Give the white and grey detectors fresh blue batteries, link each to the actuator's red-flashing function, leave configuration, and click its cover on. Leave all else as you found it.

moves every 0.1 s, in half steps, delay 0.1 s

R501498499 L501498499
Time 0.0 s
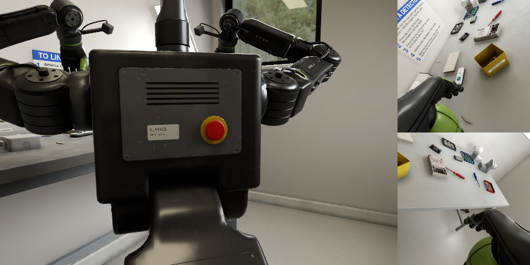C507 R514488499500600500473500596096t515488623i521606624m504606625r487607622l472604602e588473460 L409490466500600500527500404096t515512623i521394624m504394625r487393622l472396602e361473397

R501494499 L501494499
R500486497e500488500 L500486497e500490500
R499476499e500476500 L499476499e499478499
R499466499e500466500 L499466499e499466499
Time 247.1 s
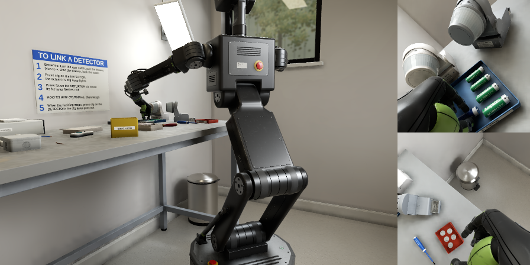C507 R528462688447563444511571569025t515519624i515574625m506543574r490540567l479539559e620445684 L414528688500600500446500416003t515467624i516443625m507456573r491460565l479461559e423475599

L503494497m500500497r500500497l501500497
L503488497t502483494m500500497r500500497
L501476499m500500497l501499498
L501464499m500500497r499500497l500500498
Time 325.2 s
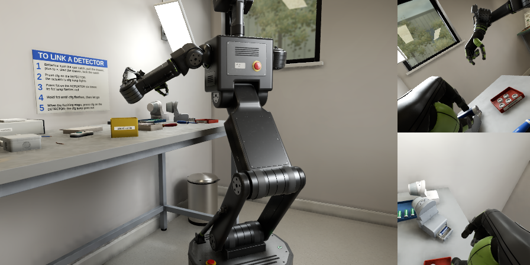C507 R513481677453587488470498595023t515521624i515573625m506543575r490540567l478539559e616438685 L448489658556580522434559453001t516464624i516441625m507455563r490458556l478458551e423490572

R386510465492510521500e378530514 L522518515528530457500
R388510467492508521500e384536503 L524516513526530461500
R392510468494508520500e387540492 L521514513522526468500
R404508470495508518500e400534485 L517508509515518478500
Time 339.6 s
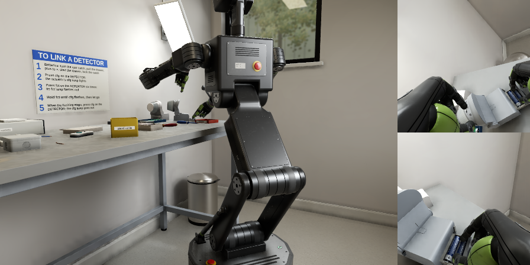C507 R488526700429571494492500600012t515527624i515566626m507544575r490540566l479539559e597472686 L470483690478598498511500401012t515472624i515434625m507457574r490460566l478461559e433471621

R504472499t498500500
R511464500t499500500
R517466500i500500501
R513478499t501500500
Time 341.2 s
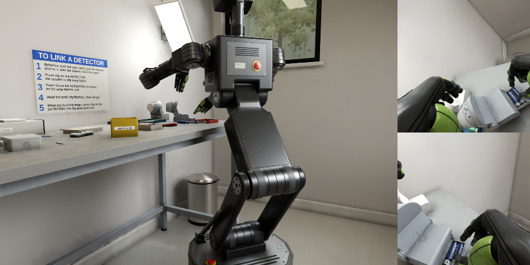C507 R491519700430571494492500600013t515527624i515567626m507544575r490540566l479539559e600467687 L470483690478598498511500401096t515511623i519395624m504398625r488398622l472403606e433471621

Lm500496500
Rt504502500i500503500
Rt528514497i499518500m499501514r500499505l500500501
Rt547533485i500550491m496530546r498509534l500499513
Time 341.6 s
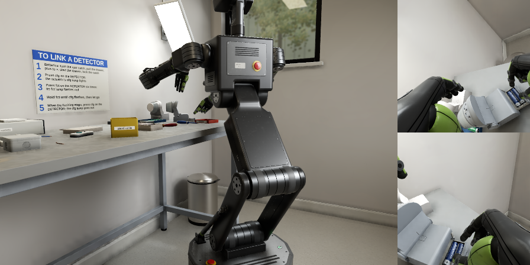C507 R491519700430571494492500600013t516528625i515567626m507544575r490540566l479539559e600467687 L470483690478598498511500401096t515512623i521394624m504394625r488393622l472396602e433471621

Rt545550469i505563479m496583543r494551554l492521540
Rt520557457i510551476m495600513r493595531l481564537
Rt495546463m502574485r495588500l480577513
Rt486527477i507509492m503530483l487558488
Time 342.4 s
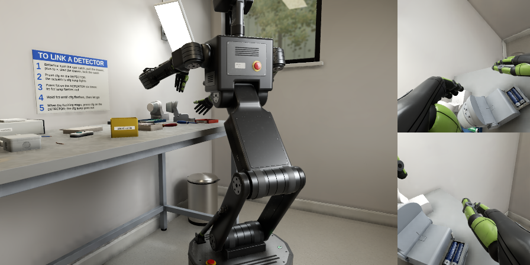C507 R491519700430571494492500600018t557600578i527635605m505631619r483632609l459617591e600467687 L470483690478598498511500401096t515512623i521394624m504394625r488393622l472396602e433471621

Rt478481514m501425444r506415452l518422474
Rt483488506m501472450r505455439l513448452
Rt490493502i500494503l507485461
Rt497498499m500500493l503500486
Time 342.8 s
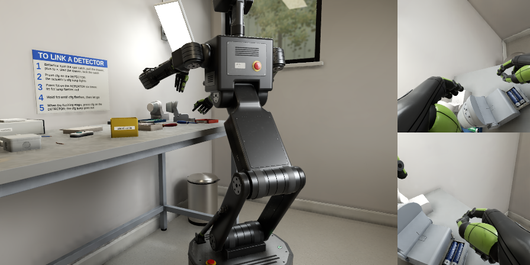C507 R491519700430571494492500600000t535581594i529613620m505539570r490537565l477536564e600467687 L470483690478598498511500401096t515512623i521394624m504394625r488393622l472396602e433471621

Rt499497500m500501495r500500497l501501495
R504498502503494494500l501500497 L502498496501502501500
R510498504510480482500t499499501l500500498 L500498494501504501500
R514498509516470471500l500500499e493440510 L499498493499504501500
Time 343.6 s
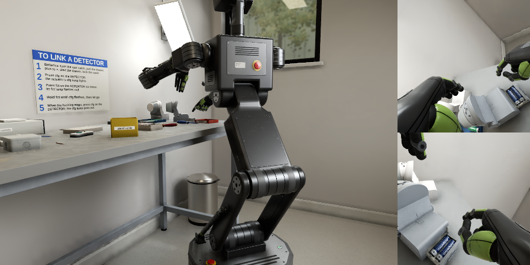C507 R495520702454588489463493593000t533578595i529610622m506540564r490538559l478537555e597451689 L470483689477597498509500400096t515512623i521394624m504394625r488393622l472396602e432471621

R518498507523458464500
R520500506522458468500
R521502508520456475500
R524504508519454485500
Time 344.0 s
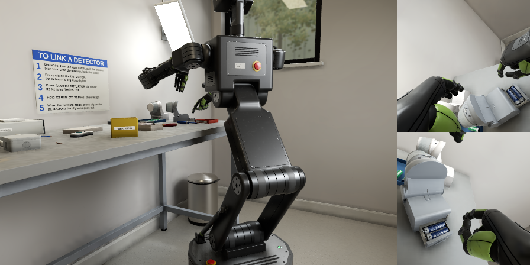C507 R500521705483598493434493575000t533578595i529610622m506540564r490538559l478537555e590436688 L470483689477597498509500400096t515512623i521394624m504394625r488393622l472396602e432471621

R528504509517452495500
R531504512514450503500
R534506512510448510500
R534506512507446516500
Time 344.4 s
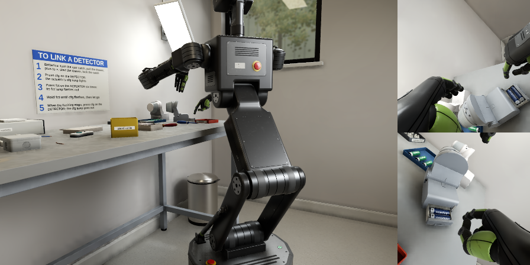C507 R506523708489599502411490545000t533578595i529610622m506540564r490538559l478537555e592431687 L470483689477597498509500400096t515512623i521394624m504394625r488393622l472396602e432471621

R534506512505444520500
R531506509505448520500e520528506
R527506508504456516500e524540508
R520504503503472511500
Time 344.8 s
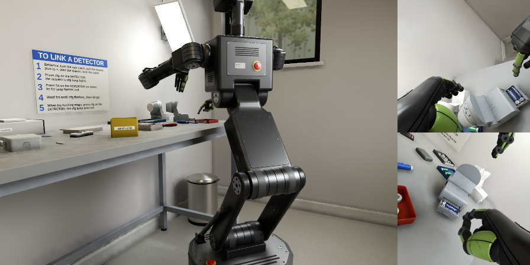C507 R513524711474597499403474501000t533578595i529610622m506540564r490538559l478537555e599435688 L470483689477597498509500400096t515512623i521394624m504394625r488393622l472396602e432471621

R508500500501488504500
hold
hold
hold
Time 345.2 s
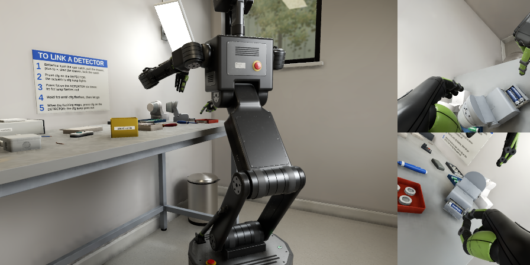C507 R515525711471596498405471492000t533578595i529610622m506540564r490538559l478537555e599436688 L470483689477597498509500400096t515512623i521394624m504394625r488393622l472396602e432471621

hold
L517514514501502499500
L530532532
L539550543500504500500
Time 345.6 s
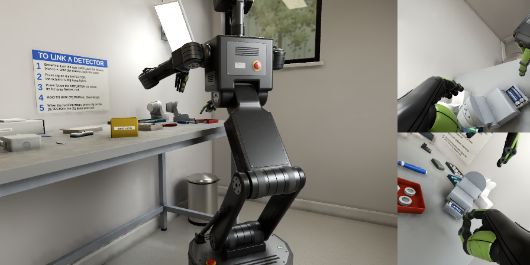C507 R515525711471596498405471492000t533578595i529610622m506540564r490538559l478537555e599436688 L471484690478597498508500400096t515512623i521394624m504394625r488393622l472396602e433471621

L539566546500504500500
L523578530
L504584513501502499500
L492580500
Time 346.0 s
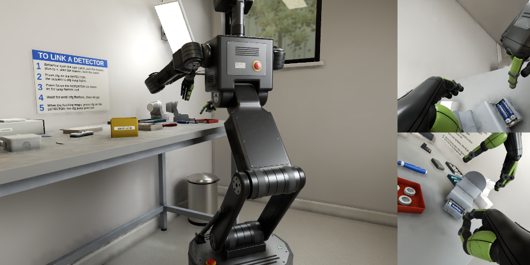C507 R515525712471596498405471493000t533578595i529610622m506540564r490538559l478537555e599436688 L479499700478597498506499400096t515512623i521394624m504394625r488393622l472396602e439478625

L485572495
L487562495
L489554497e495516483
L489546497
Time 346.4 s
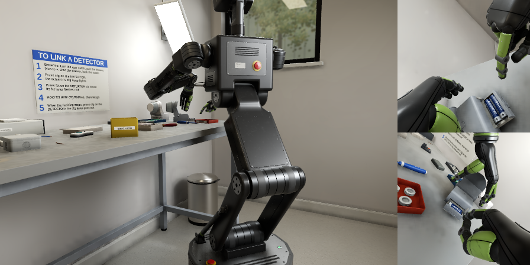C507 R515525711471596498405471493000t533578595i529610622m506540564r490538559l478537555e599436688 L476515700478598499505500400096t515512623i521394624m504394625r488393622l472396602e439486619

L490538496
L496522496
hold
hold
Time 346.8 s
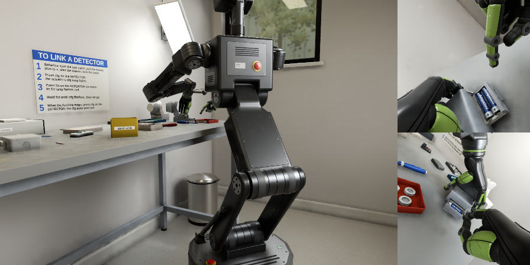C507 R515525711471596498405471493000t533578595i529610622m506540564r490538559l478537555e599436688 L474524700478598499505500400096t515512623i521394624m504394625r488393622l472396602e438488616

Lt500496501i500508501m500506500r500505500l500503502
Li500509501
Lt500492501i500508501m500506500l500503502
Lt500493500i500506500m500506500r500504500l500504502
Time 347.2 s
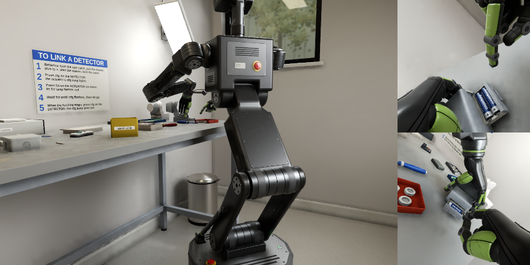C507 R515525711471596498405471493000t533578595i529610622m506540564r490538559l478537555e599436688 L474524700478598499505500400091t515507624i521403625m504400625r488398622l472398604e438488616

Li500506500m500506500r500504500l500499500
Lt499495500i500505500m500505500r500504500l500499499
Lt499494500i500501500m500505500r500504500
Lt500498500m500505500r500504500
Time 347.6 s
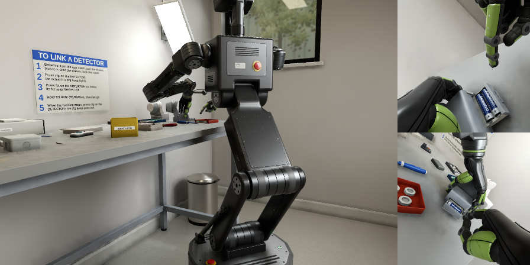C507 R515525711471596498405471493000t533578595i529610622m506540564r490538559l478537555e599436688 L474524700478598499505500400079t515501624i521407625m504407625r488404622l473401605e438488616

Lm500505500r500504500
Lt500489501i500506501m500502500r500509500l499502501
Lt501471500i499515501m500506500l499503501
Lt502455494i499522499m500510499l499503502
Lt502452492i500524498m500512499r500505500l499503501
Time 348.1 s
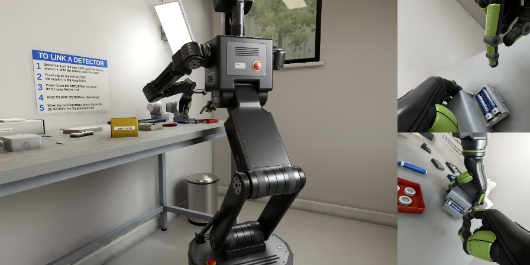C507 R515525711471596498405471493000t533578595i529610622m506540564r490538559l478537555e599436688 L474524700478598499505500400077t516500624i521409626m504408625r488409622l473403606e438488616

L500506500i500525498r500506500
L500512500m501513499l499499500
L500512497t501454492l499507503
Ll499508503
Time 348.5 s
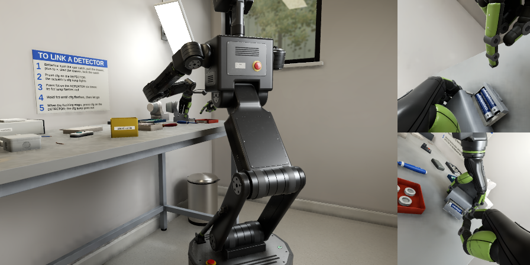C507 R515524711471596498405471492000t533578595i529610622m506540564r490538559l478537555e599436688 L474524700478598499506500400075t516498624i520408625m504408625r487408622l473404606e438488616

Ll499499500
Lr501507500l498501501
R499502496
R488514484e503522503 Ll497499500
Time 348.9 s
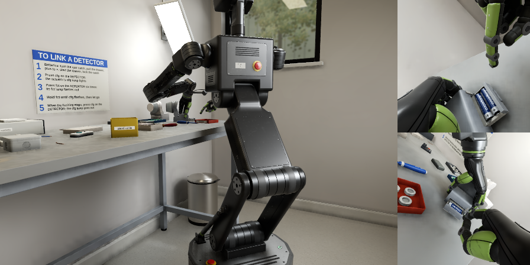C507 R515525711471596498405471493000t533578595i529610622m506540564r490538559l478537555e599437688 L474524700478598499506500400075t515498624i520409625m504408625r487408622l474407608e438488616

R478526471e503540506 Ll497501500
R471532467499498501500e498544504
R467528471e489536503
R466516479501500501500e477522502
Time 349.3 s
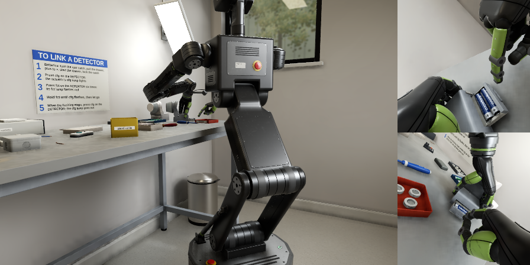C507 R510530706471596497405471492000t533578595i529610622m506540564r490538559l478537555e599443689 L474524700478598499506500400075t515498624i520409625m504408625r487408622l474409608e438488616

R465504489
R463498494 Ll497499500
R465498495
R469498497
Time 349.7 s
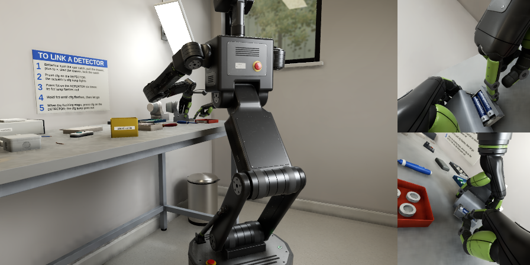C507 R502532704470596498405470492000t533578595i528607623m506540564r490538559l478537555e592447689 L474524700478597499506500400075t515498624i520409625m504408625r487408622l473409608e438489617

R475498497
R482498495i501503498
R489498497
R492498497i501505498
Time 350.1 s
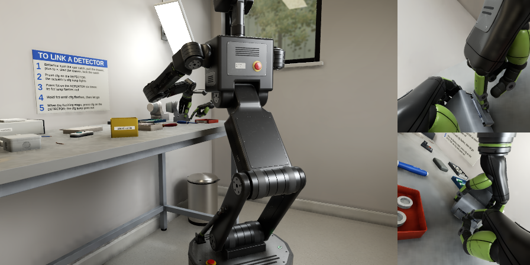C507 R497532703470595498405470492000t533578595i528606622m506540564r490538559l478537555e589447689 L474524700478597499506500400075t515498624i520409625m504408625r487408622l473408608e438489617

R492498497i501506498
R492498497i501507498
R492498497
R492498497i501506497
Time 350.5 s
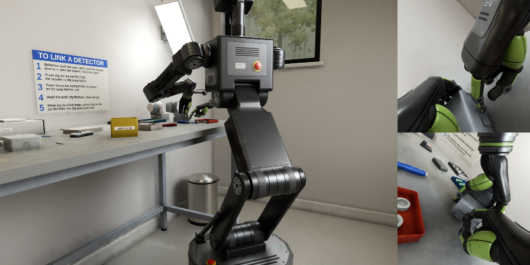C507 R496532703471596498405470492000t533578595i528608622m506540564r490538559l478537555e588447689 L474524700478597499506500400075t515498624i520409625m504408625r487408622l473408608e438489617

R490496498i501506497
R489498497 Lt501454492i501526499l496499500
R489498497i501506498
hold
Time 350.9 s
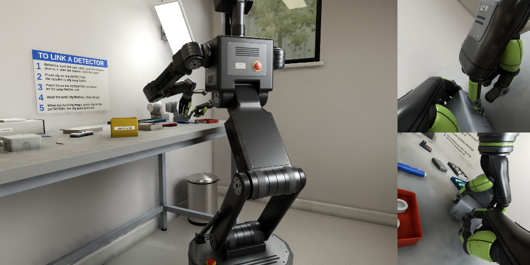C507 R495532703470595498405470492000t533578595i529607622m506540564r490538559l478537555e586447689 L474524700478597499506501400075t513498624i520409625m504408625r487408622l473408608e438489616

Ri501507497
Ri501509497 Lt505454492
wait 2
R510496504i500511496
R522490515i500512496 Ll495499500
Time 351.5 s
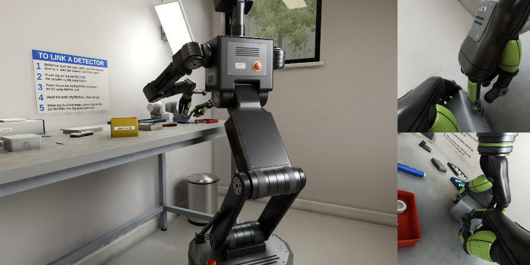C507 R494532703470595498405470492000t533578595i529606622m506540564r490538559l478537555e586448689 L474524700477597500506501400075t513498624i521409625m504408625r487408622l473408608e438489616

R519480529i500510496
R509474541i500502499
R496474540i500495502 Lt506454492r501508501l495498499
R488478531i500493503e482498498
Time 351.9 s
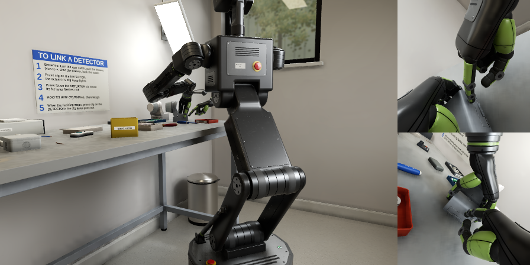C507 R497529709470595498405470492000t533578595i529618618m506540564r490538559l478537555e587445689 L474524700478597500506501400075t513498624i521408625m504408625r487408621l473407608e438489616

R481486515i500494502e484506498
R480496502e484510498
R490506493500500497500e490508498
R496512484502500490500i499501500e487498498
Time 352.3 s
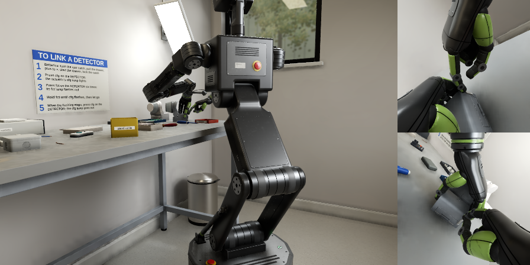C507 R494525714470595497405470492000t533578595i530608621m506540564r490538559l478537555e584445688 L474524700477597500505501400075t514498624i521408625m504408625r487407622l473407607e438488616

R498510477502500479500i499502500e465468492 Lr501507500
R496496476503500469500i500502500e448446486
R499492482503500469500i500504499
R500498486502500476500i501505498
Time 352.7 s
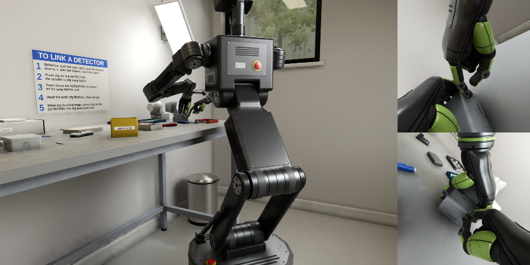C507 R494526710486599499401486491000t533578595i528606623m506540564r490538559l478537555e576437686 L474524700477597500506501400075t514498624i521408625m504408625r488407622l473406607e438488616

R503506492500500486500e475488491
R507512496i501505498e499510501
R507516499501500499500i501506498e507518504
R507514499
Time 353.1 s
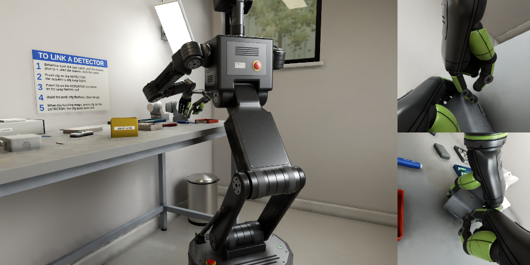C507 R495528709494600499401494491000t533578595i528610621m506540564r490538559l478537555e574437686 L474524700477597500506501400075t514498624i521408625m504408625r488407622l473406607e438488616

R504506499i501503499
R503498500
R508486500499500501500
R518476505498500504500e534496506
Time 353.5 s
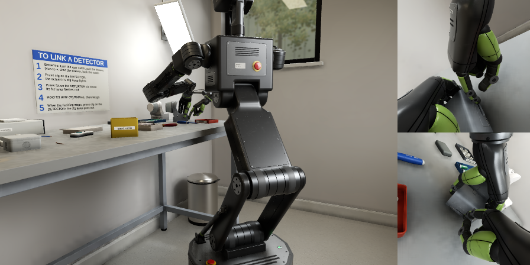C507 R496529709495600499401494491000t533578595i529613621m506540564r490538559l478537555e576437686 L474524700478597500505501400075t514498624i521408625m504408625r488407622l473406607e438488616

R529478516498500516500i500498501
R536486526498500527500i499497501
R539490529498500530500
R533492526498500527500 Lt506454492
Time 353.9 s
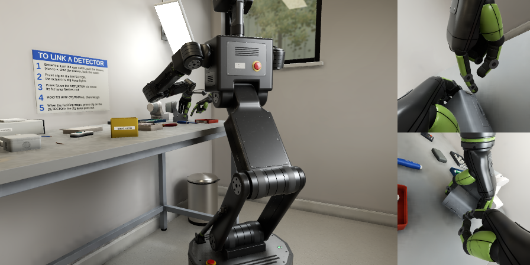C507 R501526712483599498402483491000t533578595i529611621m506540564r490538559l478537555e587441688 L474524700478597500505501400075t514498624i521408625m504408625r488407622l473406607e438488616

R519496515497500517500
R507498504
hold
hold
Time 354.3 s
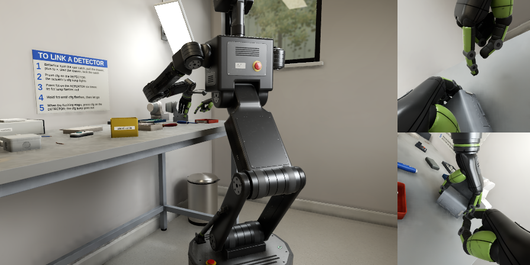C507 R505525715471596497405470491000t533578595i529610621m506540564r490538559l478537555e597448689 L474524700477597499506501400075t515498624i521408625m504408625r488407622l473406607e438488616

R479500495
R461502494503502500500
R458502491
R465500492
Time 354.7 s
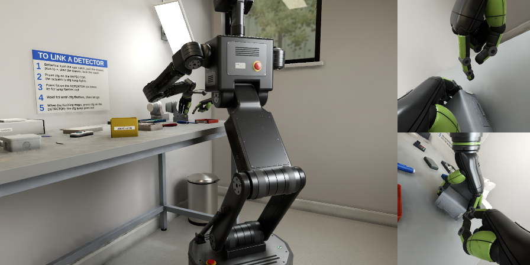C507 R499525715471596498405471492000t533578595i529610621m506540564r490538559l478537555e592449689 L474524700477597499505501400075t515498624i521408625m504408625r488408622l473406607e438488616

R470500495
R476500495
R489504491500500497500
R498510483500500492500
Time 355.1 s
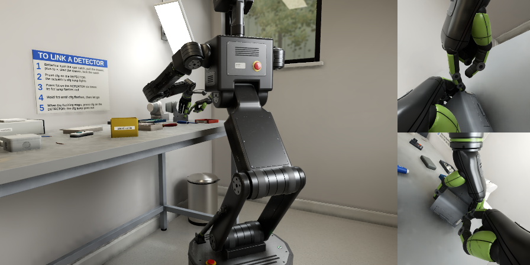C507 R494525714471596498405471492000t533578595i529608622m506540564r490538559l478537555e588449689 L474524700477597499505501400075t515498624i521408625m504408625r488408622l473406607e438488616

R498508477502500479500
R498502474502500468500i502503499 Ll497499500
R498494480503500469500i502504498e445442486
R500498486503500475500i502506498e456468489
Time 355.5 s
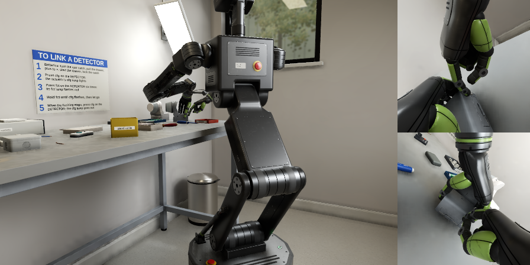C507 R494526710486599499401486492000t533578595i528606623m506540564r490538559l478537555e579439687 L474524700477597499506501400075t515498624i521408625m504408625r488408622l473406607e438488616

R503506492502500484500e475490494
R507512496i501507498e492506500
R506516497i501506497e501514501
R504514499i501505497e503518503 L504512496
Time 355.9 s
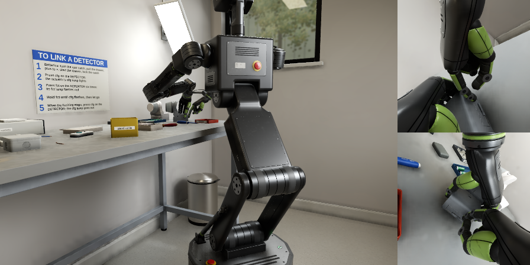C507 R495527709495600500400494492000t533578595i529609622m506540564r490538559l478537555e577438687 L474524700477597499506501400075t515498624i521408625m504408625r488408622l473406607e438488616

R504506499
R506498500
R510486502i500503499
R517476506500500506500 Lt504454492l497500500
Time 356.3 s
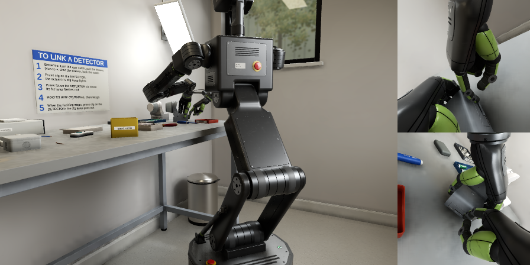C507 R496529709495600500400495492000t533578595i530612620m506540564r490538559l478537555e578440687 L474524700478597499506501400075t515498624i521408625m504408625r488408622l473406607e438488616

R528476515498500516500i499498502
R538484525497500525500i499496502
R539490529497500531500
R533494526497500528500
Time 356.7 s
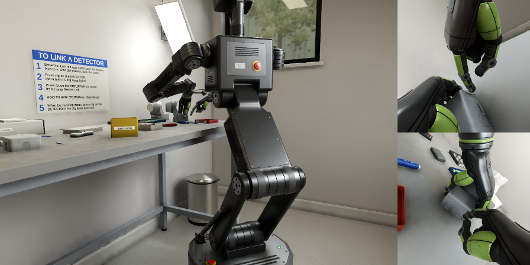C507 R502524713481598499402481492000t533578595i529611621m506540564r490538559l478537555e594446689 L474524700478597499506501400075t515498624i521408625m504408625r488408622l473406607e438488616

R519496515498500516500i500499500
R507498504
hold
hold
